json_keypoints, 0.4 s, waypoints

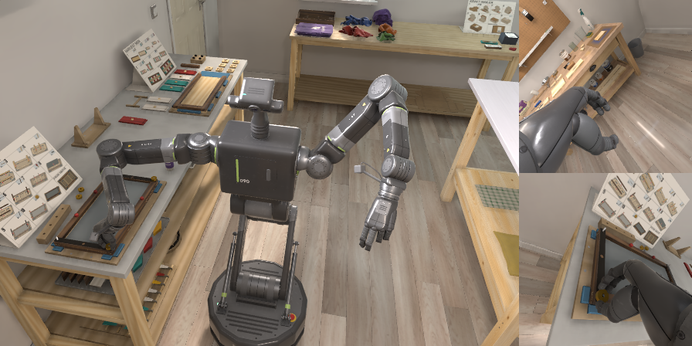R 353 -480 58, 1 1 -100, -34 -94 -1, 18, tips 14 30 124, 24 62 125, 6 63 125, -10 43 55, -22 42 50. L 332 394 271, 0 0 -100, -95 30 0, 46, tips 15 -16 124, 24 -77 125, 6 -77 125, -10 -40 66, -22 -39 60. Base. Camera 1157 217 1119, -77 -15 -62, -19 98 1
{"right": {"points": [351.3, -480.6, 178.3, 358.9, -462.1, 58.5, 346.2, -497.7, 58.1], "thumb": [14.3, 29.6, 124.0], "index": [23.8, 61.9, 124.9], "middle": [6.4, 63.0, 125.0], "ring": [-10.3, 43.4, 55.2], "little": [-22.2, 42.4, 50.1]}, "left": {"points": [332.4, 394.4, 390.7, 300.7, 403.7, 270.7, 363.5, 384.0, 270.7], "thumb": [14.8, -16.1, 124.2], "index": [23.7, -76.9, 125.2], "middle": [5.7, -77.0, 124.8], "ring": [-10.2, -39.9, 65.7], "little": [-21.6, -38.9, 59.8]}, "base": [0.0, 0.0, 0.000]}

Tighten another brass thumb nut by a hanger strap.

{"right": {"points": [350.4, -480.7, 178.9, 357.6, -461.0, 59.1, 345.6, -499.1, 58.7], "thumb": [14.4, 28.1, 124.3], "index": [24.0, 63.4, 124.9], "middle": [6.4, 64.5, 125.4], "ring": [-10.6, 43.0, 55.8], "little": [-22.5, 42.4, 49.7]}, "left": {"points": [331.7, 394.2, 391.1, 300.1, 403.6, 271.1, 363.1, 383.9, 271.1], "thumb": [14.9, -16.4, 124.2], "index": [23.7, -76.2, 125.1], "middle": [5.8, -76.9, 124.9], "ring": [-10.4, -40.1, 65.8], "little": [-21.3, -39.1, 59.1]}}
